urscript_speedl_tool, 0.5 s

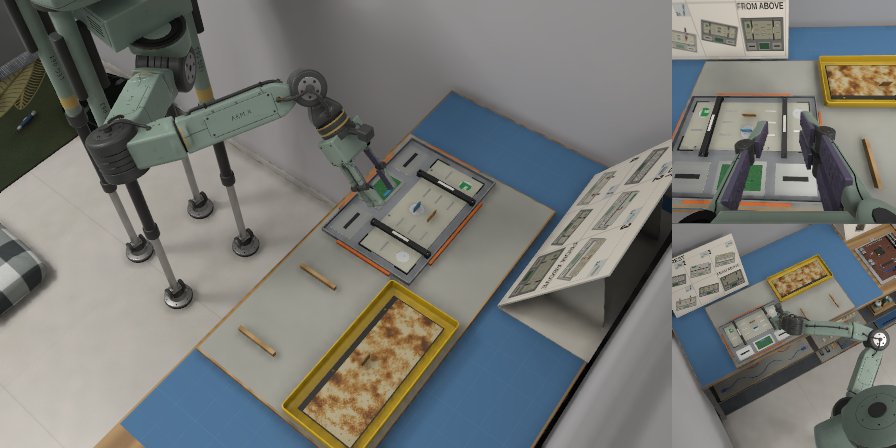R 54 1023 837, 55 73 -40, -61 3 -79, 40. Camera 1165, -3 80 59, 100 3 0

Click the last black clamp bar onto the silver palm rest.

halt
